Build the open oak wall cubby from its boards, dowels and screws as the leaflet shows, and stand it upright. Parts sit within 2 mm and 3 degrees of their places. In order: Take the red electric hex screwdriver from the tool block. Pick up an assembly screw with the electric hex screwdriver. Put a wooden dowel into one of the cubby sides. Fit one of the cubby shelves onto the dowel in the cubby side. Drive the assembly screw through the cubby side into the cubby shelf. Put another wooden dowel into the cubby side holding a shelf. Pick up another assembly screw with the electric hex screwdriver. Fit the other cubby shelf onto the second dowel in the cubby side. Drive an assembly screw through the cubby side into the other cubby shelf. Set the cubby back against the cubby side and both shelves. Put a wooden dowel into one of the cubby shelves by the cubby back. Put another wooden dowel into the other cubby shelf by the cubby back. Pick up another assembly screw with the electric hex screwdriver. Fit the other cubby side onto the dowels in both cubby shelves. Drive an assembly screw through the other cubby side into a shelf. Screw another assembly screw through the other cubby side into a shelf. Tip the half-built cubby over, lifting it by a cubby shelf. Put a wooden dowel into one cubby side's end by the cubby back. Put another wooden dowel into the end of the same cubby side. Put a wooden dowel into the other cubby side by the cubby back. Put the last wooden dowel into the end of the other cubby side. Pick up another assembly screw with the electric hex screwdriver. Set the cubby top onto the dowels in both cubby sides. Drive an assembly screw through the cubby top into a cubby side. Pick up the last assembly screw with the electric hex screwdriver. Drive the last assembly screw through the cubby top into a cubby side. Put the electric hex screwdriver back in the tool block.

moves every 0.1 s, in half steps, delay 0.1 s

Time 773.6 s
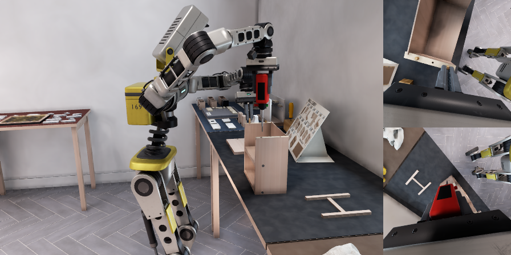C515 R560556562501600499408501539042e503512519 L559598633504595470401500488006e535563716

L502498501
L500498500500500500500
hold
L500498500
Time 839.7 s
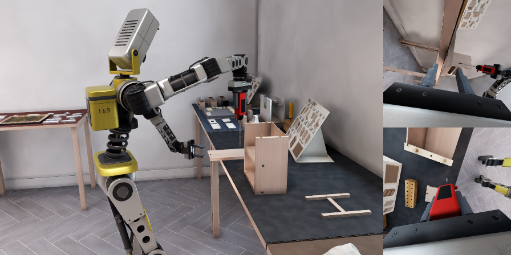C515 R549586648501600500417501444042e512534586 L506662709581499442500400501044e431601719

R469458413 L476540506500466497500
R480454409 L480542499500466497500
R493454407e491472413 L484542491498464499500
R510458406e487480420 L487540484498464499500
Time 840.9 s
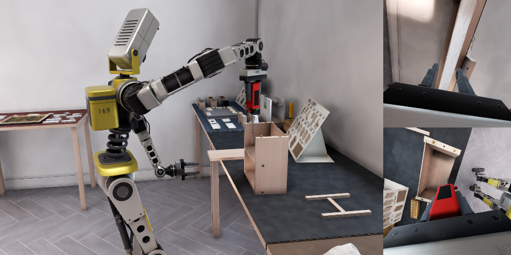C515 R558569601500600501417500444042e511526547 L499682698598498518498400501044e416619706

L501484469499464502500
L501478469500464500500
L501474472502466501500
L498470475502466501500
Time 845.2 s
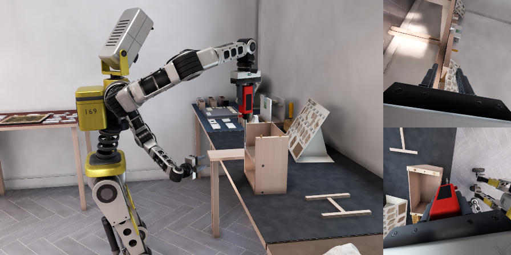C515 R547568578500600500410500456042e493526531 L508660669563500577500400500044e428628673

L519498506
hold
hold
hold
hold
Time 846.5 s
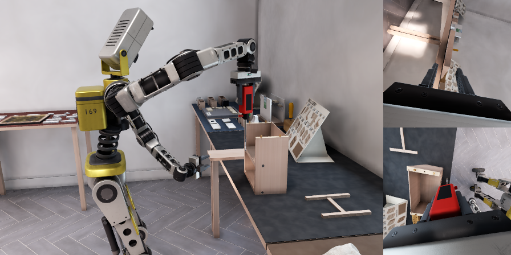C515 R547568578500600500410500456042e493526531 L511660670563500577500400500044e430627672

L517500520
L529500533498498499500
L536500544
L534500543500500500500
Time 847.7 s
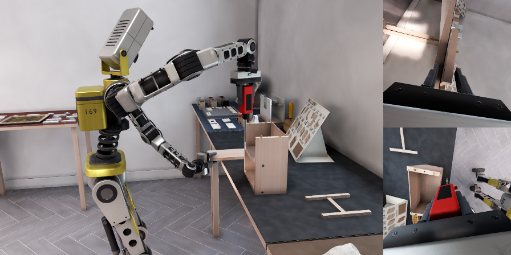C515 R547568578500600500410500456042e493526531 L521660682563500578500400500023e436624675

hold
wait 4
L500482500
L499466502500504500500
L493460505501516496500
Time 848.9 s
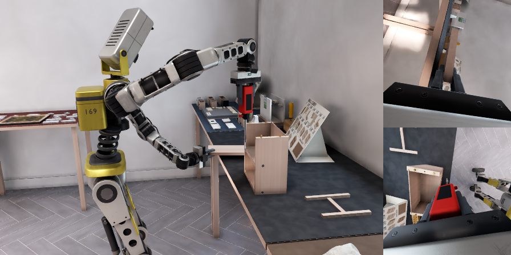C515 R547568578500600501410500456042e493526531 L519653684576502565501400501016e427622691

L490494512501534496500
L491496513501534496500
L494496513501534496500
L497496513501534496500
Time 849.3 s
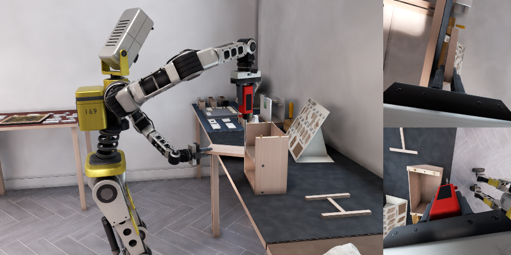C515 R547568578500600501410500456042e493526531 L516652687591501541501400501016e420616706

L497496513500534497500
L500496513500534497500
L501496511500534497500
L504498511500534497500
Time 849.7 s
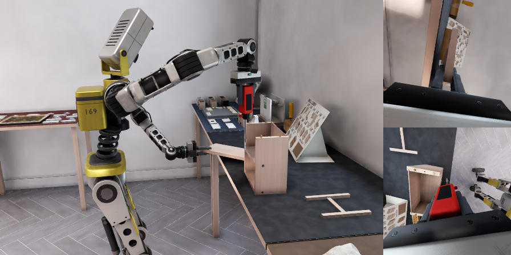C515 R547568578500600500410500456042e493526531 L516652689599501514501400500016e416608716

L506496511498532496500
L508496509498532496500
L509498508498534496500
L510498506498534499500
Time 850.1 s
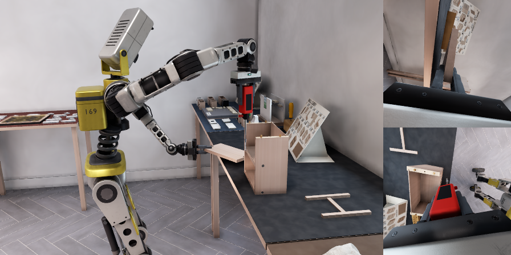C515 R547568578500600500410500456042e493526531 L517652691599500487500400500016e417601722

L513496503498534499500
L516498503497534497500
L516502500497532497500
L516510500497530497500
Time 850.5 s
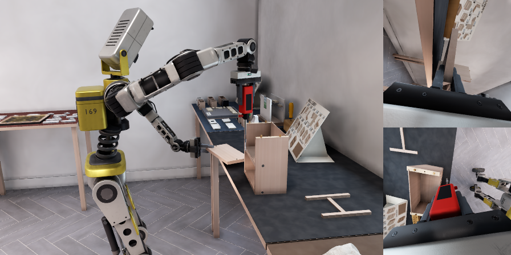C515 R547568578500600500410500456042e493526531 L520652692592501460500400499016e424596722

L514518499497530497500
L513516498498524499500
L510510498497514500500
hold
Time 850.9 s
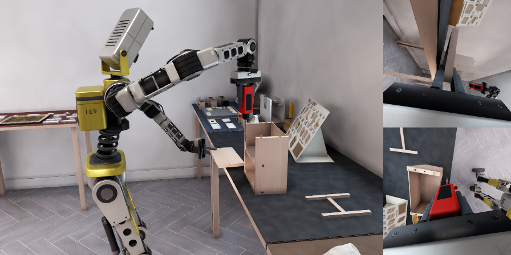C515 R547568578500600500410500456042e493526531 L523656692580501440500400499016e435599715

L500498500497500497500
hold
hold
L500508500
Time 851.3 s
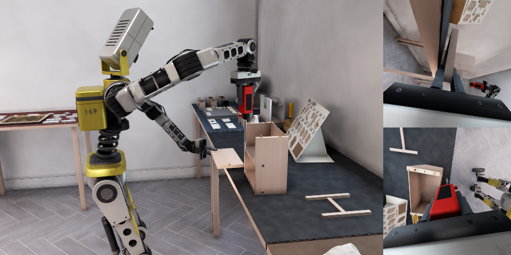C515 R547568578500600500410500456042e493526531 L524657692578501438500400499016e437600713

L499516502494500498500
L498516499
L498510499
L498504499
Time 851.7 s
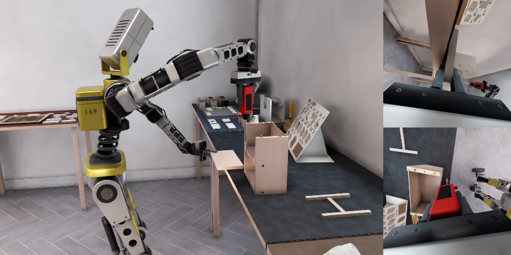C515 R547568578500600500410500456042e493526531 L524660692578499438500400501016e439604708

L498500499498500499500
hold
hold
L500498500
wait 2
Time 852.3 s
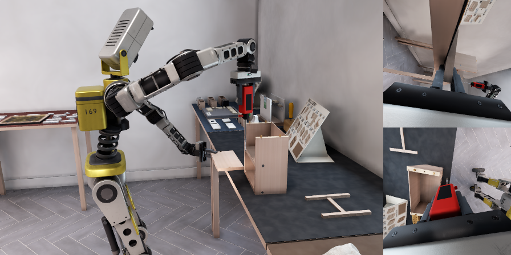C515 R547568578500600501410501456042e493526531 L524660692578500438500400500016e439605707

hold
L500500500500500500528
hold
hold
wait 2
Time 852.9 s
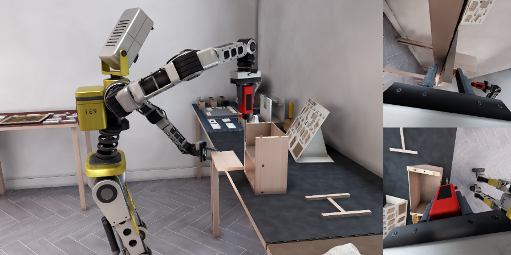C515 R547568578500600500410500456042e493526531 L524660692578500438500400500044e439605708

hold
L495500503
L485500511
L473500522
L460500531
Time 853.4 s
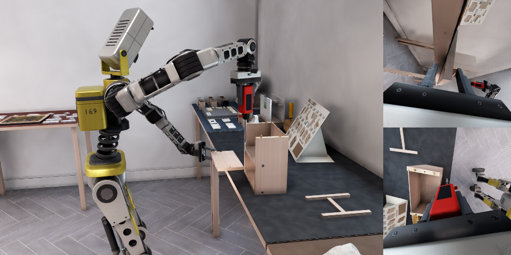C515 R547568578500600501410500456042e493526531 L521660694578500438500400500044e438604709

L454500535
L462500528
L476500519
L488500508
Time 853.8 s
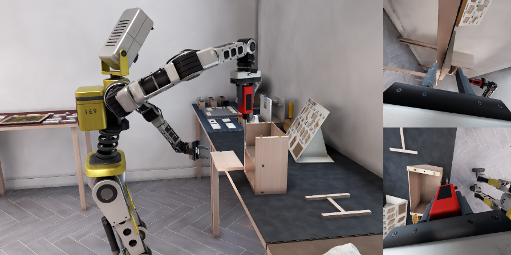C515 R547568578500600500410500456042e493526531 L513660701578500438500400500044e433603714

hold
hold
R503498484 L499500502493498505500
R509498465 L495498503488496508500
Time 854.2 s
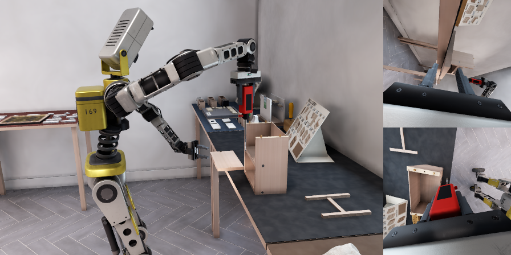C515 R547568578500600500410500456042e493526531 L512661701578500438500400501044e432603714

R514498444 L489498506483494514500
R516498432 L488498508477492517500
R514498441 L487496510473490519500
R511496457 L486496507470490519500
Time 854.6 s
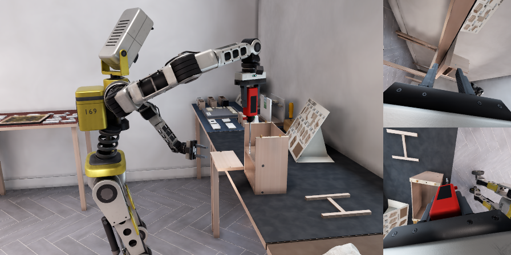C515 R550568566500600501410501456042e491527526 L510660703582500442511402516044e429601717

R505496478 L488496505470490519500
L489496504470490519500
R500498500 L487494502469490518500
L487494500469490518500
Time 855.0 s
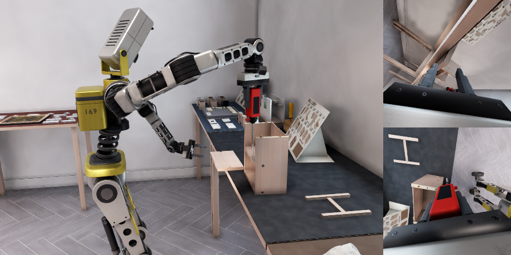C515 R551568561500600501410501456042e491528524 L507659704586500449523411540044e424598721

L490494499469490518500
L490492499467490517500
L490492497469490515500
L491492495469490515500
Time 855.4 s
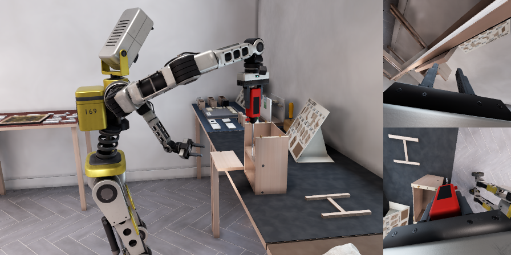C515 R551568561500600500410500456042e491528524 L505658704590500456530427562044e420595724

L492492493467490514500
L492492493467490514500
L494492492467490514500
L494490492467490511500
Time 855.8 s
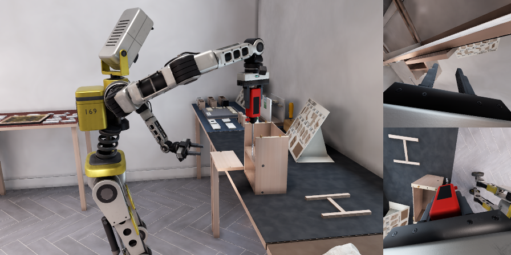C515 R551568561500600501410500456042e491528524 L503656702593500464531449580044e417594726

L492490491467490511500
L492490491467490511500
L494490489467488511500
L495490488465490510500
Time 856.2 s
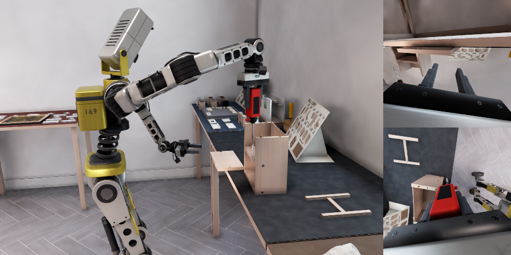C515 R551568561500600500410500456042e491528524 L502654700596500471528474593044e414592728

L495490488467490508500
L495488488467490508500
L495488485465490507500
L495490485465490507500e500500500
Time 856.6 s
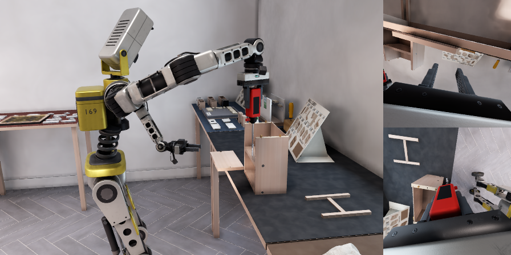C515 R551568561500600501410500456042e491528524 L501651697598500479521502598044e411592728

L496488486464490506500
L496488486465490504500
L495490485465490504500
L496488483465490504500
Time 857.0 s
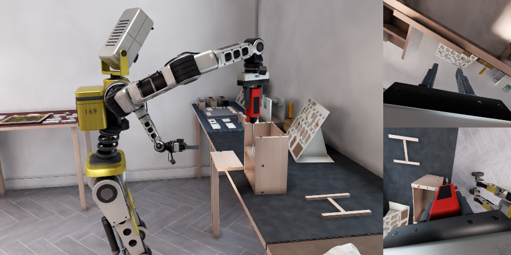C515 R551568561500600500410501456042e491528524 L500649694599500487512529595044e410592728

L496488483465488504500
L495488485465488504500
L496488486465490501500
L496488486466490500500
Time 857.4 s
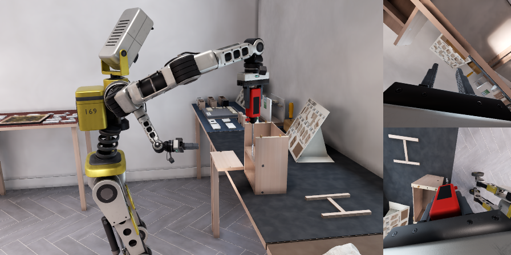C515 R551568561500600501410500456042e491528524 L499646690600500496503554584044e409593728

L496490483463490500500
L496488483463490500500
L495488485464490498500
L493488486466490497500e505508494
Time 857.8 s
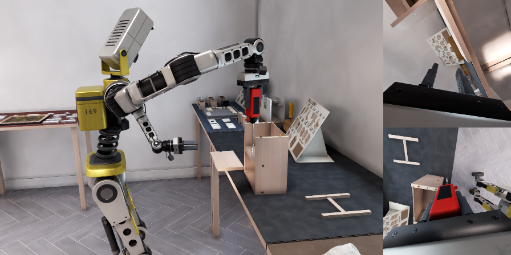C515 R551568561500600501410500456042e491528524 L498644687600500504497575566044e409595727

L493488486466490497500
L496490486466490497500
L495490488464490496500
L495488488464488496500
